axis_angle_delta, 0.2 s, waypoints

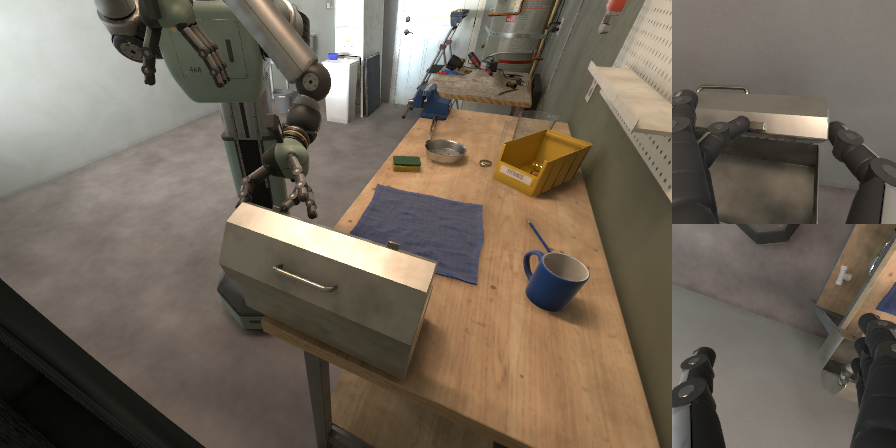R 481 71 384, 0 0 -100, 0 100 0, 126, tips 0 -75 145, 23 74 147, 0 74 147, -23 74 147. L 703 252 225, 93 -22 -30, -28 -94 -18, 70, tips 0 49 145, 23 -82 144, 0 -39 146, -23 -82 144. Camera 1146 382 527, -78 -1 -62, -1 100 -1

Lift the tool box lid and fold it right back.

right position: 0.0 0.0 0.0; rotation: 0.87 -0.49 0.03 0.1
left position: 2.9 -1.4 1.4; rotation: 0.71 0.26 -0.65 3.8; gripper: 5.5; thumb: 0.0 -1.7 -0.1; index: 0.0 0.0 0.0; middle: 0.0 2.5 -0.5; ring: 0.0 0.0 0.0
